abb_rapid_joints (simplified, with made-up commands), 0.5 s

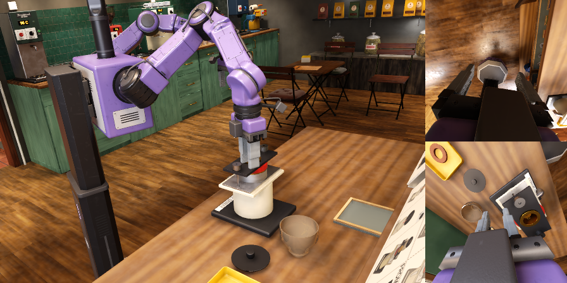R joints 131 10 -83 111 76 -77 99, 202 -626 236, 0 0 -100, 13 99 0, 31. L joints 130 -7 29 64 5 -82 55, 585 35 254, 0 0 -100, 0 -100 0, 94. Torso joints 774. Base. Camera -286 -1295 633, 46 80 -38, 85 -52 -8
T_ROB_R: MoveAbsJ [130.5,9.9,-82.9,110.6,76.2,-77.2,99.1], v10, fine, tool0;
T_ROB_R: g_MoveTo 30.7;
T_ROB_L: MoveAbsJ [130.3,-7.3,28.8,63.9,5.1,-82.1,54.7], v10, fine, tool0;
T_ROB_L: g_MoveTo 94.0;
Set_torso [774.0];
Set_base [0.0,0.0,0.0];

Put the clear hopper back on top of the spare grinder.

T_ROB_R: MoveAbsJ [130.2,17.2,-80.6,103.5,74.7,-75.0,74.6], v80, fine, tool0;
T_ROB_R: g_MoveTo 27.7;
T_ROB_L: MoveAbsJ [130.3,-7.3,28.8,63.9,5.1,-82.0,54.7], v10, fine, tool0;
